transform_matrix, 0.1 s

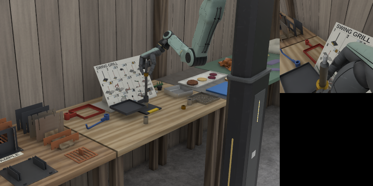R 565 -92 238, -22 44 -87, 91 42 -2, 12, tips 20 32 149, 21 73 150, 9 54 76, -14 52 67. Base. Camera -789 1688 887, 58 -74 -33, -79 -62 0
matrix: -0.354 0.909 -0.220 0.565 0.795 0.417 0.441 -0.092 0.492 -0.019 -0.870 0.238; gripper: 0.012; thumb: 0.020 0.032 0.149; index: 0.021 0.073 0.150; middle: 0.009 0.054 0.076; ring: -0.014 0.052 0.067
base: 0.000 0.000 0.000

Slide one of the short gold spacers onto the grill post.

matrix: -0.354 0.910 -0.215 0.565 0.799 0.414 0.437 -0.092 0.487 -0.017 -0.873 0.192; gripper: 0.000; thumb: 0.022 0.046 0.146; index: 0.023 0.060 0.146
